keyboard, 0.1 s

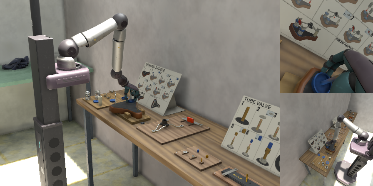R -59 802 2241, 0 100 2, 90 -1 44, 42, tips 15 10 124, 24 67 125, 7 68 125, -10 42 58, -22 41 53. Base. Camera 867, 0 32 95, 100 1 0

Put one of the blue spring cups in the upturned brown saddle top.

> x2 thumb 0 -4 0 index 0 2 0 middle 0 2 0
